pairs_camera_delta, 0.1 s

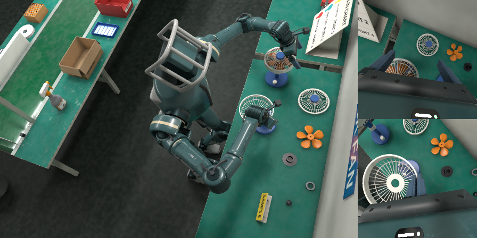R 406 -1 1295, 51 9 85, 64 62 -45, 2. L 574 -299 1372, 65 44 62, -23 89 -39, 110. Base. Camera 1463, -20 -44 -88

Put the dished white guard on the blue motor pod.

R: position x=+38 y=-19 z=+3 rotation rx=+0.2 ry=+0.4 rz=-0.1 grip=-2 | L: position x=+0 y=+0 z=+0 rotation rx=+0.0 ry=+0.0 rz=+0.0 | base forward=+0 left=+0 turn_left=+0.0
